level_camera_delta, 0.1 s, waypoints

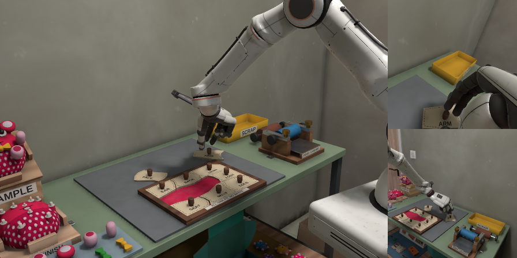R 23 535 1339, -22 94 26, 56 -10 83, 31, tips 21 40 176, 34 92 178, 8 92 177, -14 57 94, -30 55 84. Camera 1416, -1 34 94, 100 4 0

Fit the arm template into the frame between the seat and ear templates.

R512506532502514499501t500500500r500500500l500500500
